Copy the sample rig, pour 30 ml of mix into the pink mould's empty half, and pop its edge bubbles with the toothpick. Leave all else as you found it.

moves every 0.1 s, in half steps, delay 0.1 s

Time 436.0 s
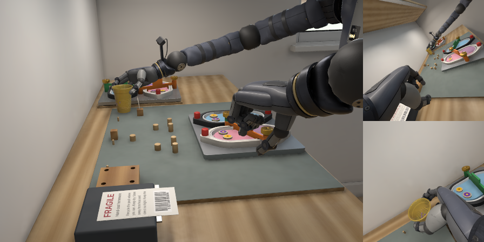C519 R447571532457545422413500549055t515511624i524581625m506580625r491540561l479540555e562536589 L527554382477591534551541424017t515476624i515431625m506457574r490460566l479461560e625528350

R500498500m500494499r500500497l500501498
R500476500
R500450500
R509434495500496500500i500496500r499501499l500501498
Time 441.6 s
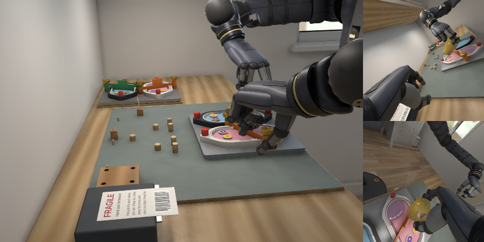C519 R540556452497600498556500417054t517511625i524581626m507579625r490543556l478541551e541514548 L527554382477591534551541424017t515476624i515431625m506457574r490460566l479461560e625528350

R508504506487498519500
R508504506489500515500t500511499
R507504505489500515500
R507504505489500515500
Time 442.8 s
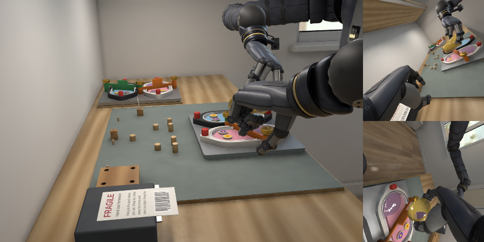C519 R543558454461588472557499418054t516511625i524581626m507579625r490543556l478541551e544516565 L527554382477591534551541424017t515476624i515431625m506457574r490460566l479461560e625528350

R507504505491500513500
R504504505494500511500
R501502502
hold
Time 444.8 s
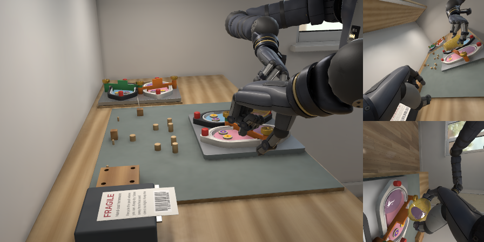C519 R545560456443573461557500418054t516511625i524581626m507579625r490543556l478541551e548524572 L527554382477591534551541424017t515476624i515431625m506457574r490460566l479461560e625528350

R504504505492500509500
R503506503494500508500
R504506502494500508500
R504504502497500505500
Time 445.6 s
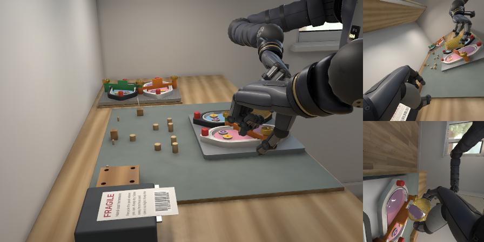C519 R546562456438565457557500418054t516511625i524581626m507579625r490543556l478541551e551529575 L527554382477591534551541424017t515476624i515431625m506457574r490460566l479461560e625528350

hold
hold
hold
hold
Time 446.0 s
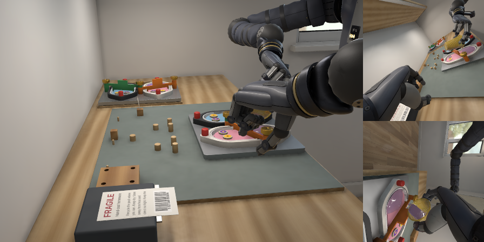C519 R546562456438565457557500418054t516511625i524581626m507579625r490543556l478541551e551529575 L527554382477591534551541424017t515476624i515431625m506457574r490460566l479461560e625528350

hold
hold
hold
hold
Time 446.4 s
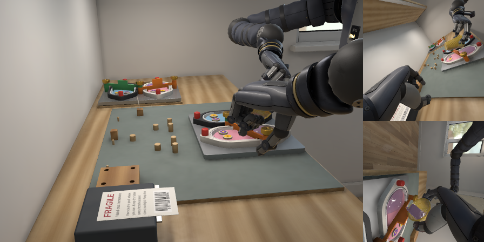C519 R546562456438565457557500418054t516511625i524581626m507579625r490543556l478541551e551529575 L527554382477591534551541424017t515476624i515431625m506457574r490460566l479461560e625528350

hold
hold
hold
hold
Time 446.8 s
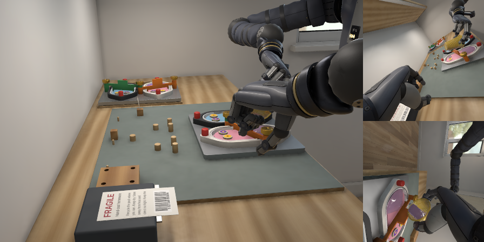C519 R546562456438565457557500418054t516511625i524581626m507579625r490543556l478541551e551529575 L527554382477591534551541424017t515476624i515431625m506457574r490460566l479461560e625528350

hold
hold
hold
hold
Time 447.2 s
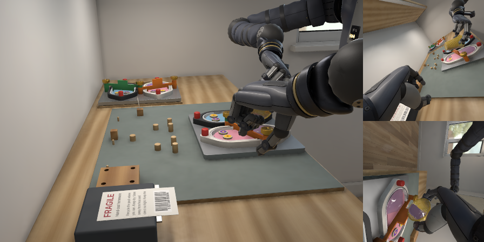C519 R546562456438566457557500418054t516511625i524581626m507579625r490543556l478541551e551529575 L527554382477591534551541424017t515476624i515431625m506457574r490460566l479461560e625528350

hold
hold
hold
hold
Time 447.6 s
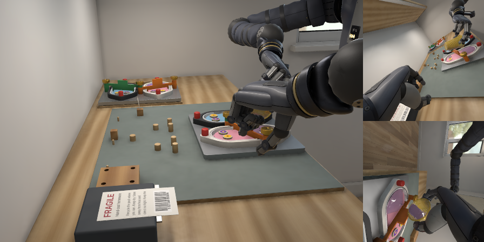C519 R546562456438566457557500418054t516511625i524581626m507579625r490543556l478541551e551529575 L527554382477591534551541424017t515476624i515431625m506457574r490460566l479461560e625528350

hold
hold
hold
hold
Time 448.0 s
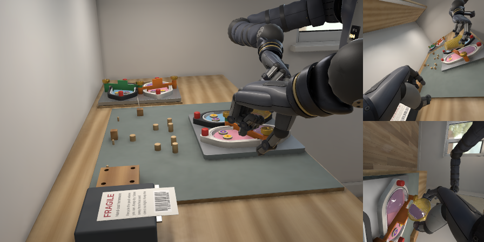C519 R546562456438566457557500418054t516511625i524581626m507579625r490543556l478541551e551529575 L527554382477591534551541424017t515476624i515431625m506457574r490460566l479461560e625528350

Rt499511499m500495499
hold
hold
hold
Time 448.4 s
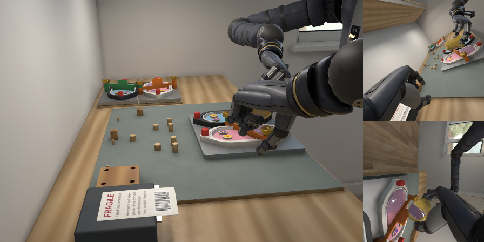C519 R546562456438566457557500418054t515511625i524581626m507580625r490543556l478541551e551529575 L527554382477591534551541424017t515476624i515431625m506457574r490460566l479461560e625528350

hold
hold
hold
hold
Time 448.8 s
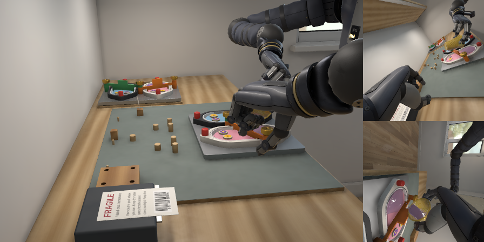C519 R546562456438566457557500418054t515511625i524581626m507580625r490543556l478541551e551529575 L527554382477591534551541424017t515476624i515431625m506457574r490460566l479461560e625528350

hold
hold
hold
hold
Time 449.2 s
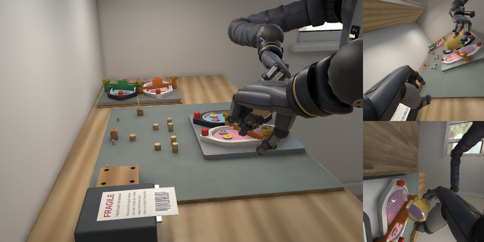C519 R546562456438565457557500418054t515511625i524581626m507580625r490543556l478541551e551529575 L527554382477591534551541424017t515476624i515431625m506457574r490460566l479461560e625528350

hold
Rt501511499
hold
hold
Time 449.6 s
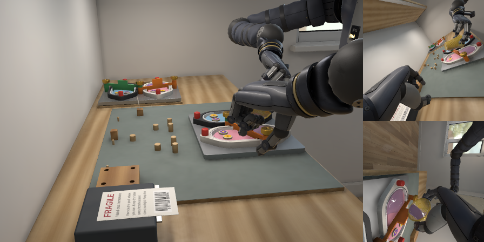C519 R546562456438565457557500418054t515511625i524581626m507580625r490543556l478541551e551529575 L527554382477591534551541424017t515476624i515431625m506457574r490460566l479461560e625528350

hold
hold
hold
hold
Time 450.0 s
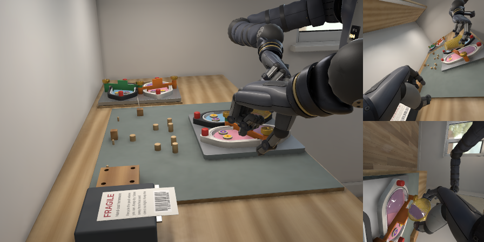C519 R546562456438566457557500418054t515511625i524581626m507580625r490543556l478541551e551529575 L527554382477591534551541424017t515476624i515431625m506457574r490460566l479461560e625528350

hold
R501500502498500504500
R504502502497500505500
R504504502495500507500
